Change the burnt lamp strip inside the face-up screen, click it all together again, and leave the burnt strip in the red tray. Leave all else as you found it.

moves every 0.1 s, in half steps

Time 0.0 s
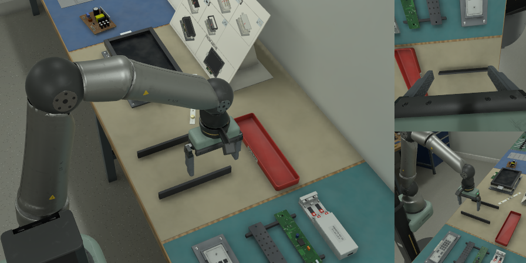C548 R511764457500600500410500457110e440663419

hold
B505500500
B517500500
B529500500
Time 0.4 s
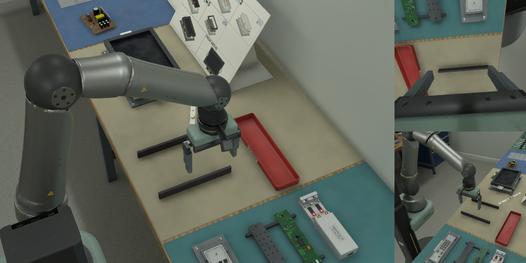C548 R509764461500600500410500457110e439663422

B532500500
B523500500
hold
hold
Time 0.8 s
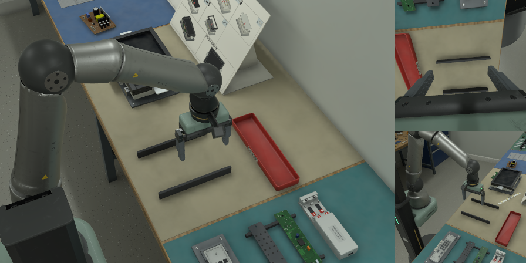C548 R505764469500600500410500457110e435663431

hold
hold
hold
hold
hold
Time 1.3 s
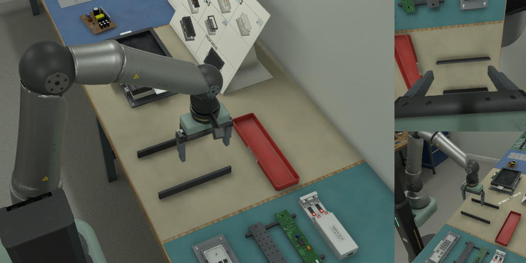C548 R505764468500600500410500457110e435663430

R486504522500500500460
R472510546500500500460
R459516568500500500460
R451520581500500500460
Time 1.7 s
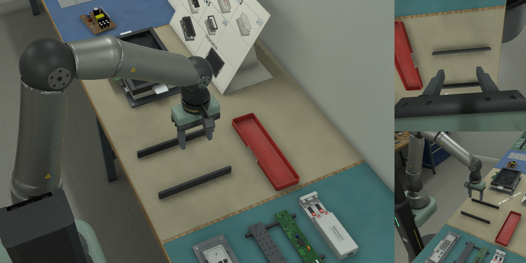C548 R499766479500600500409500458049e434663433

R445520589500500500464
R445520589
R447520589
R447518589
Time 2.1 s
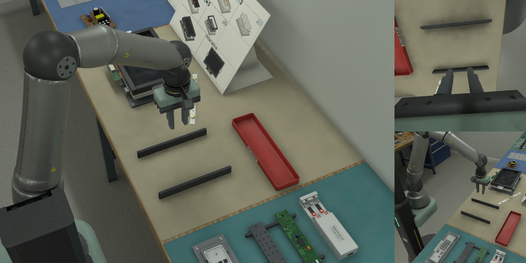C548 R487771499500600500409500458028e434665441

R445518589
R446520587
R448520587
R447520589
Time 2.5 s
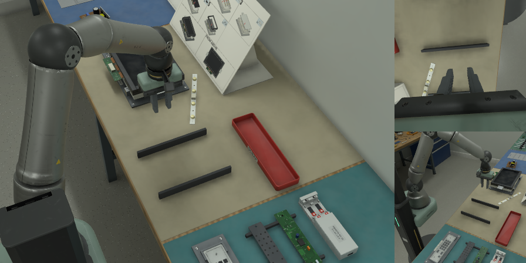C548 R475775519500600500409500458028e433669452

R447520589
R445520589
R445518589
R447520589
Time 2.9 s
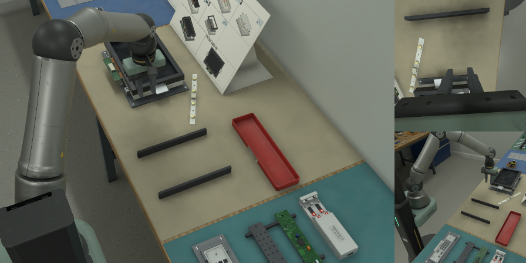C548 R463779538500600500409500458028e431676464

R448520587
R446520587
R445520589
R447520589
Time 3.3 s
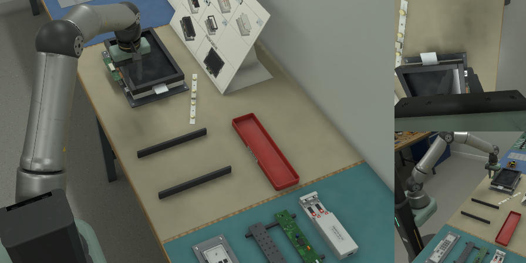C548 R451784558500600500409500458028e428686478

R450518585
R451518579
R462514563
R475510545
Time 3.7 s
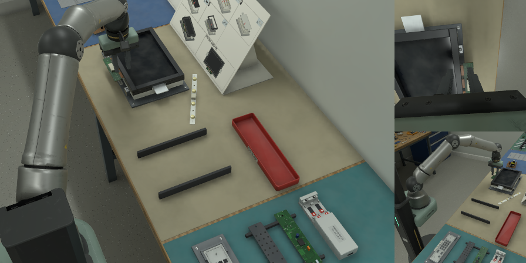C548 R442787574500600500409500458028e424699489

R488504522
hold
hold
hold
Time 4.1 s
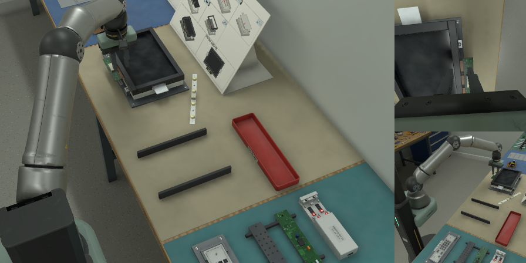C548 R441788575500600500409500458028e424701491

R505512507
R508524513
R505534509
R502532502
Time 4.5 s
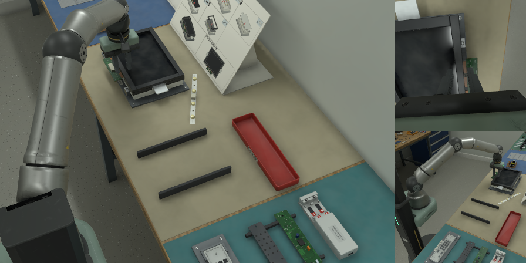C548 R442793577500600500409500457028e425705493

R500520500
hold
hold
R500500500500500500472
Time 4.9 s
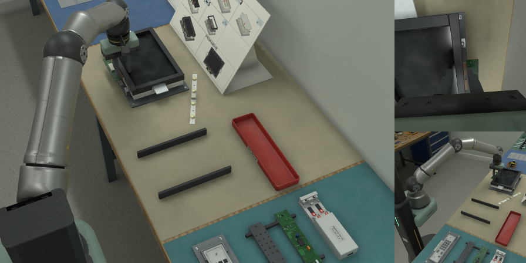C548 R442795577500600500409500457028e425706493

hold
hold
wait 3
R500490500
R500482500
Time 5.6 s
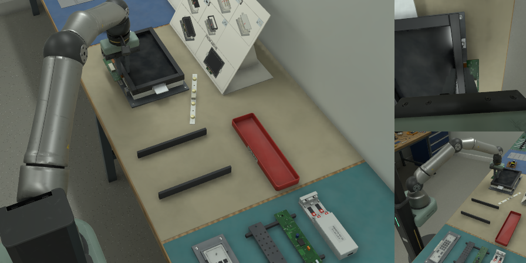C548 R442795577500600500409500457015e425706493

R500472500
R500462500
R500472500
R500472500
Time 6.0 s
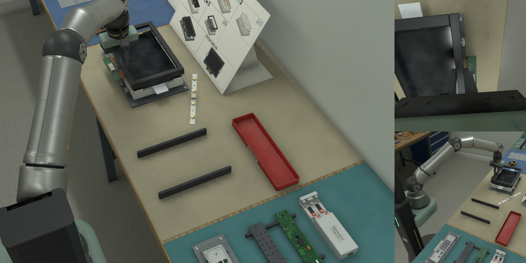C548 R442788577500600500409500458015e425704492

R500480500
hold
hold
R507496483
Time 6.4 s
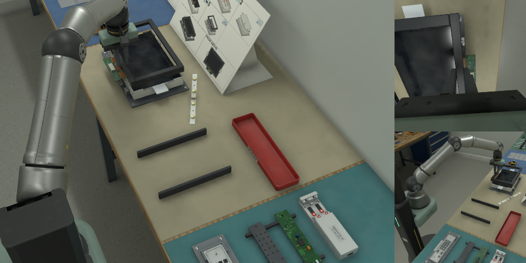C548 R442786577500600500410500457015e425703492

R513494459
R521492432
R528496411
R534498398
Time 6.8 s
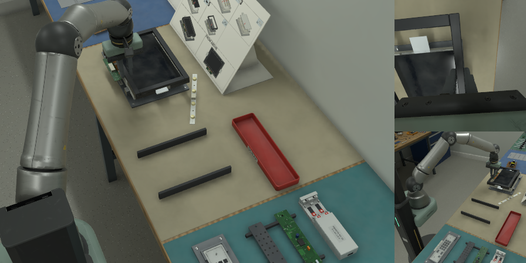C548 R447785560500600500409500457015e426691482

R533498396
R533498396
R533498396
R532500398
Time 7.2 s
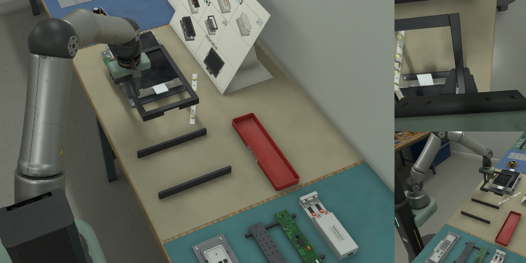C548 R454785537500600500409500457015e428678468

R532500398
R535500396
R535498396
R533498396
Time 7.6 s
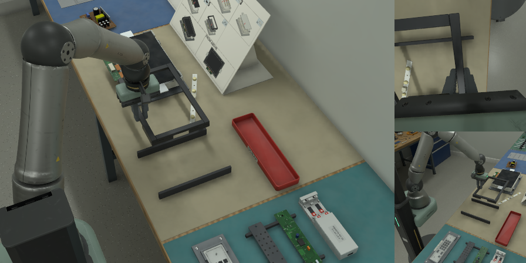C548 R462785514500600500409500457015e429670454

R533500396
R533500396
R534498398
R532498400
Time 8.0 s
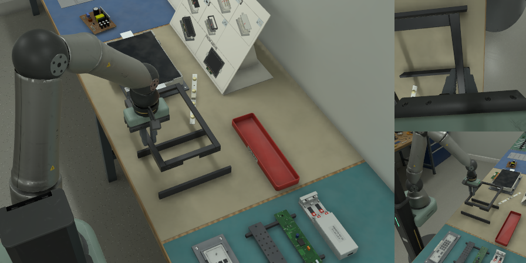C548 R469785491500600500410500457015e429664441

R532502402
R527512417
R520524438
R509542467
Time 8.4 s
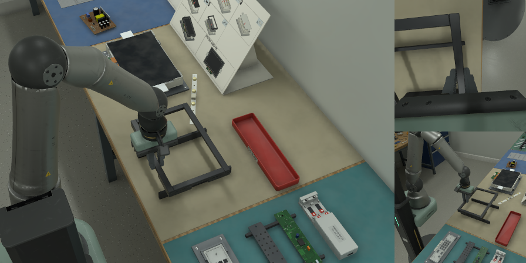C548 R474789475500600500409500457015e430662433

R504556490
R502552500
R500536500
R498518502
